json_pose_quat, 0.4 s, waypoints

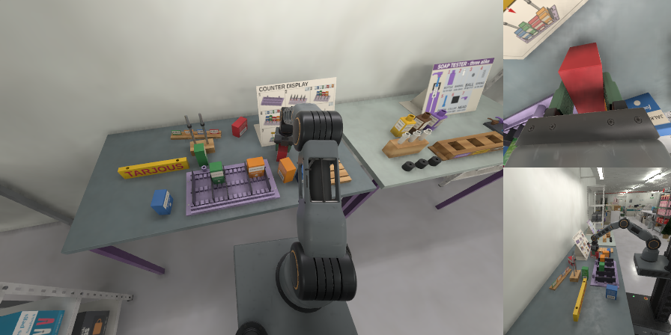R 615 -76 61, 0 1 -100, -29 -96 -1, 47. Base. Camera 14 157 709, 61 -8 -79, -13 -99 0
{"arm": {"position": [0.615, -0.076, 0.061], "rotation": [0.004, -0.989, 0.148, 0.000], "gripper": 0.047}, "base": [0.000, 0.000, 0.000]}

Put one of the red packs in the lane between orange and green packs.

{"arm": {"position": [0.615, -0.076, 0.074], "gripper": 0.040}}
